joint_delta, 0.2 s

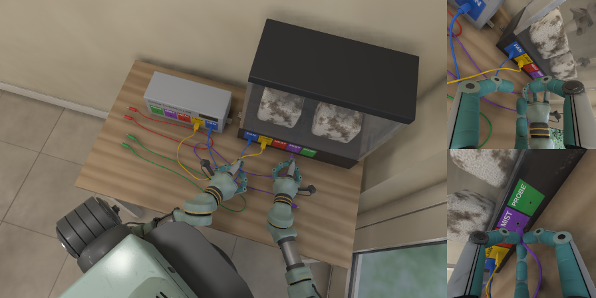R joints 37 13 -73 75 -34 -34 -83, 621 66 43, 85 48 -23, -20 -12 -97, 6, tips 0 -11 133, 9 6 134, -10 6 134. L joints -7 5 -25 136 -5 -88 -125, 446 163 130, 87 14 -47, 46 8 88, 27, tips 0 22 132, 19 -11 133, -18 -11 132. Torso joints 435. Base. Camera 161 -9 1101, 28 24 -93, 72 -69 4

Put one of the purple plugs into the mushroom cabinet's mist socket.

R508489499482503503499494t500512491i485490486m515490486 L500500500500501500500501t500500500i500500500m500500500 B500500500
